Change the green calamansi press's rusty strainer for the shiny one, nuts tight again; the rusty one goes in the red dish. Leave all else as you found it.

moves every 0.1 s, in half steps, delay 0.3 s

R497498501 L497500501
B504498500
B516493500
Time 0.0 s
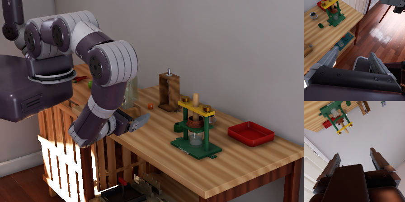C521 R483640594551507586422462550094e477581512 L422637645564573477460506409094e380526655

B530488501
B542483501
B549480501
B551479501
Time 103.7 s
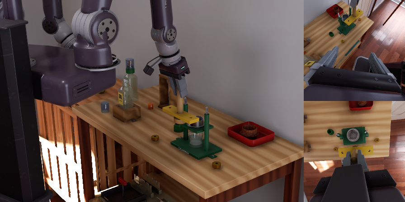C521 R520651644521596518564500424021e495527624 L451637665564574477460506408094e409526674

R541448539501498498500
R534462531
R522478519
R509488509
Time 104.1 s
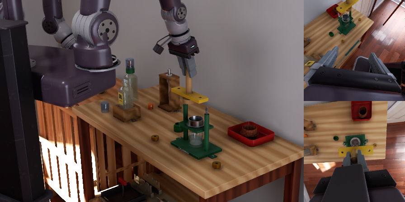C521 R530635652521596517565500424021e491519620 L451637665564574477460506408094e408526673

hold
hold
hold
hold
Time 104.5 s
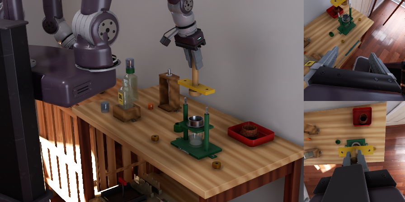C521 R534631656522596518565500424021e491518620 L451637665564574477460506408094e408526673

hold
R498508499
R498520499
R499536497
R499546497
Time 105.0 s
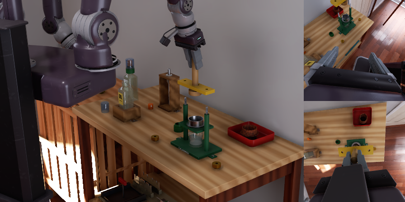C521 R534631656522596518565500424021e491518620 L451637665564574477460506408094e408526674

R500542500
R498534499
R498526499
R497522497
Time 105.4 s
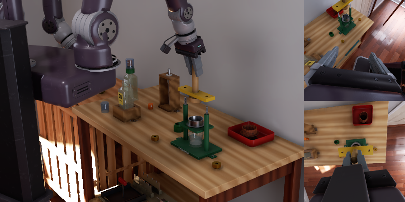C521 R534639656522596518565500424021e495523623 L451637665564574477460506408094e408526673

R497522497
R496524498
R498522499
R498524499
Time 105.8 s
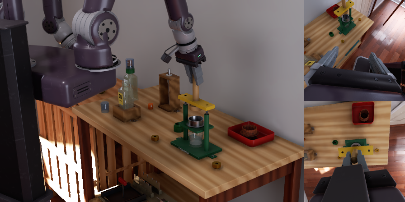C521 R535646656522596518565500424021e498527626 L451637665564574477460506408094e408526673

R499524497
R497524497
R496518498
R498510499
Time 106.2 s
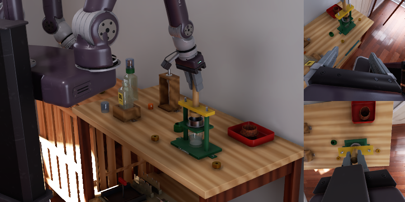C521 R535652656522596518565500424021e500532628 L451637665564574477460506408094e408526673

R498504499
hold
hold
R496510498
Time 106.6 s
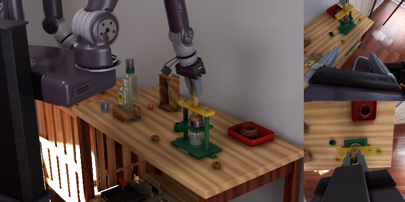C521 R534656656522596518565500424021e502535630 L451637665564574477460506408094e408526673

R498524499
R498532499
R498532499
R499522497
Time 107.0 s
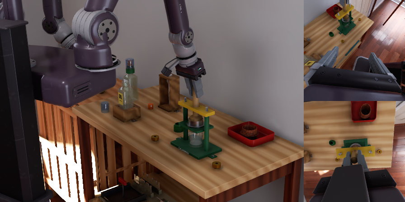C521 R534657656521596518565500424021e503536630 L451637665564574477460506408094e408526673

R499510497500500500521
hold
hold
hold
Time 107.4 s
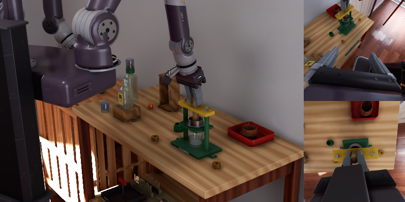C521 R534664656521596518565500424021e505542632 L451637665564574477460506408094e408526673

hold
hold
hold
hold
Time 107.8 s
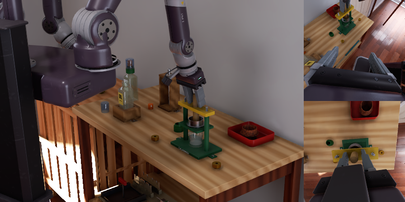C521 R535665656521596518565500424042e506542633 L451637665564574477460506408094e408526673

R495486497
R492474494
R489454490
R489440482500502500500
R505444456498512504500
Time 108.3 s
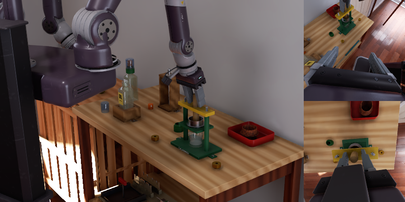C521 R534664656521596518565500424042e505541632 L451637665564574477460506408094e408526673

R525454426495524506500
R541472407493530510500e508480440 Le502500501
R548492401492532512500
R543532412494530513500
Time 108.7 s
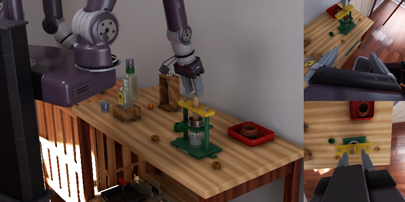C521 R533654653521596518564500423042e501532627 L451637665564574477460506408094e408526673

R531568428492524512500
R521594446492518512500
R516602461495514511500
R511604467495510511500
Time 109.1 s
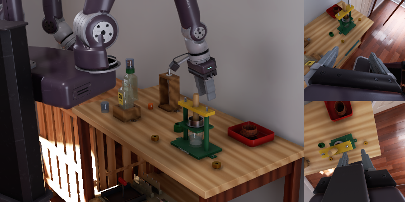C521 R542652633516598509544501410042e506531616 L451637664564573477460506408094e409526674

R507602470496508509500
R506600472496508509500
R505594476496508509500
R502572481497506505500
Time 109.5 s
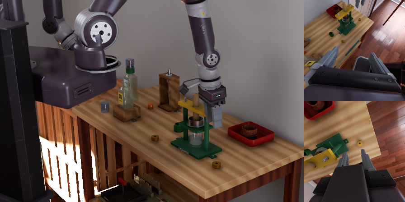C521 R545673624507600503534500406042e520549615 L451637665564574477460506408094e409526674

R501544489499504502500
R498520495
hold
hold
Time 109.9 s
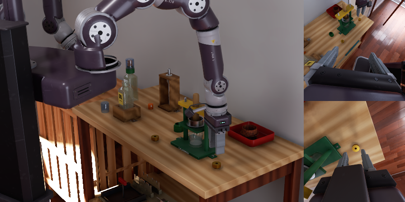C521 R547693619500600500529500404042e527568614 L451637664564574477460506408094e409526674

hold
R497508497500510500500
R497520497500520500500
R496534498500522500500
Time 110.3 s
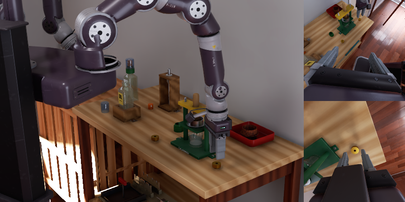C521 R547695618500600500528500404042e528570614 L451637665564574477460506408094e409526674

R496540498500518500500
R496534498500510500500
R496524498
R496514498
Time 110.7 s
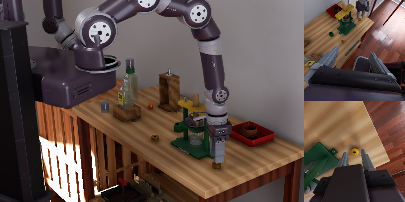C521 R547700618500600500517500401042e528575614 L451637665564574477460506408094e409526674

R498506499501500498500
hold
hold
hold
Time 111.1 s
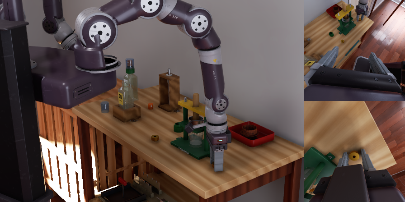C521 R546706618499600499512499401042e529581614 L451637665564574477460506408094e409526674

R498498499500500500460
R498498499500500500460
R498498499500500500463
hold
hold
